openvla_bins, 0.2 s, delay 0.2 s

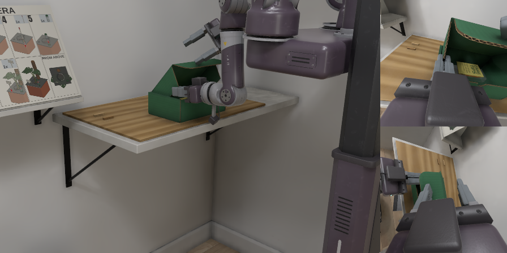R 9 -241 1483, -85 52 8, -48 -84 26, 64. L -41 -114 1485, -74 -10 66, 67 -21 71, 6. Base. Camera 434, 3 -96 -29

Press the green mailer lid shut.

128 128 128 128 128 128 173 130 128 127 128 130 128 55 128 128 128
